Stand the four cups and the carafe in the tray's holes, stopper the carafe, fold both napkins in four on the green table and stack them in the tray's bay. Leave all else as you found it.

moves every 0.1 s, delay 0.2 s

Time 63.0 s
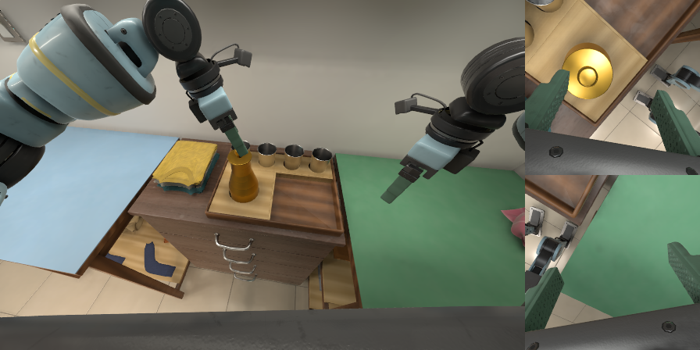C549 R575576310500600501582500558101e633538260 L482564333541591505527493404079e396541296

R553504495500508500504 L503492485505515476513
R551503495500507499500 L502491486505514476500
R545503496499506499500 L502492488505512479506
R533503497499505500500 L501494491504509484500
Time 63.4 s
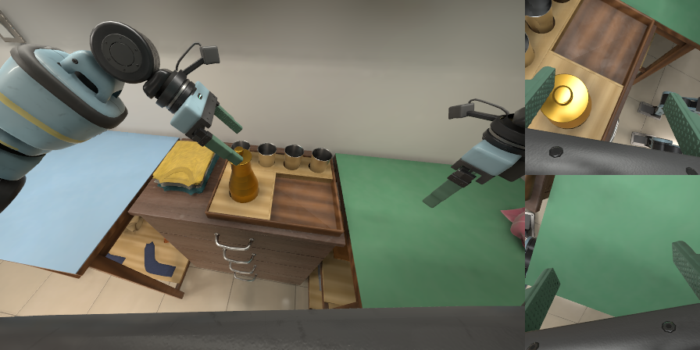C549 R599578308500600501588500548109e639541244 L483561327572570499503496400104e385554288

R520502499500503500500 L500496494502505491500
R509500500 L500498498500502496500
R502500500 L500500499500501499500
hold
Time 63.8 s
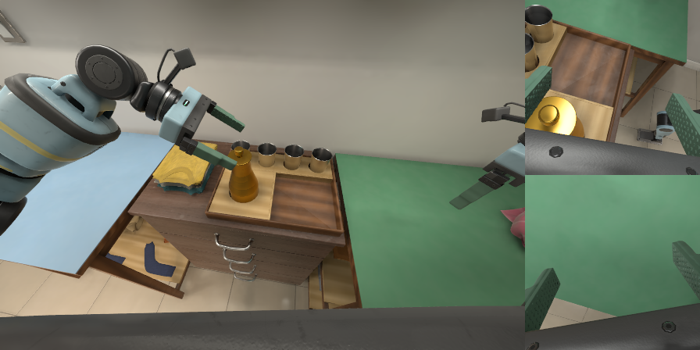C549 R609579307499600500590501544109e640542239 L484558324582557495493500400110e383560285

hold
hold
hold
B498497497
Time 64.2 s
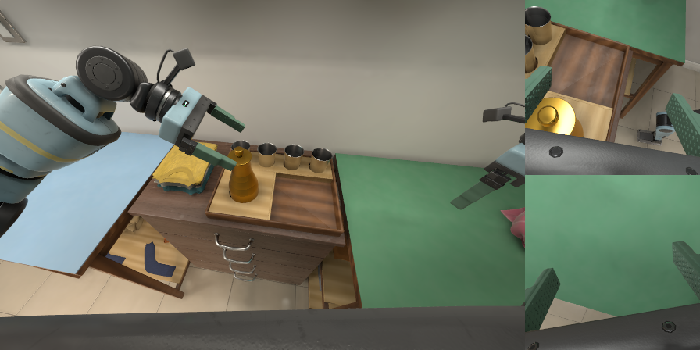C549 R609579307500600500590500544109e640542239 L484559324582557494493500400110e383561285

B494492491
B490486485
B487480479
B484476474
